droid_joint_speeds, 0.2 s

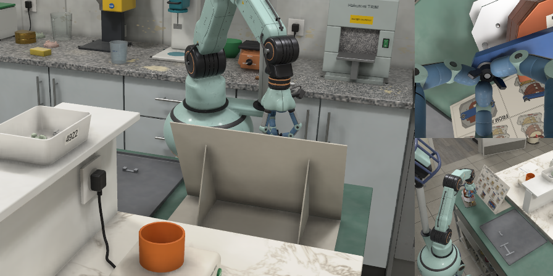R joints -41 25 91 -5 58 16, 391 344 154, -1 2 -100, 89 46 0, 12, tips 0 -14 130, 20 5 132, -6 3 127. Torso joints 271. Base. Camera 1974 622 741, -90 -27 -35, -30 95 3

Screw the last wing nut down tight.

[0.02, -0.03, 0.01, 0.02, 0.02, -1.25, 0.88, 0.000, -0.021, 0.005, 0.041, 0.014, 0.011, -0.021, 0.011, 0.003, 0.000, 0.000, 0.001, 0.00]
